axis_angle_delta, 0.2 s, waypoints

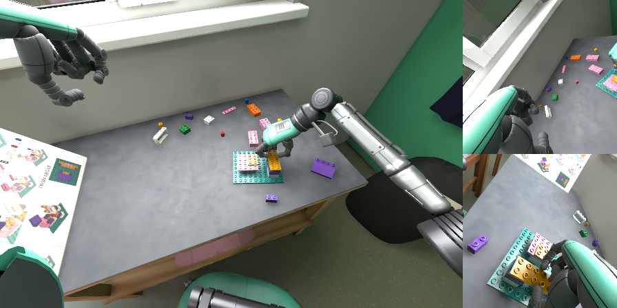R 529 -20 48, -2 -1 -100, -18 98 0, 16, tips 16 24 107, 18 66 108, 7 45 63, -10 43 56, -22 42 51. L 379 300 351, 0 0 -100, -100 0 0, 19, tips 17 -23 107, 17 -70 108, 7 -44 74, -10 -40 66, -21 -39 59. Base. Head 12 40. Camera 174 18 508, 59 16 -79, 20 -98 -4

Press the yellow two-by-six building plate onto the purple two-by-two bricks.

right position: 0.0 -0.1 -0.1; rotation: 0.00 0.01 -1.00 1.0; gripper: 0.1; thumb: -0.1 0.3 -0.2; index: 0.1 -0.8 -0.3; middle: 0.0 0.0 0.0; ring: 0.0 -0.1 0.0; little: 0.0 0.0 0.0
left position: 0.0 0.0 0.0; rotation: -0.14 0.08 -0.99 0.2; thumb: 0.0 0.1 0.0; middle: 0.0 0.0 -0.1; ring: 0.0 0.0 0.0; little: 0.0 0.0 0.0
base: 0.0 0.0 0.0
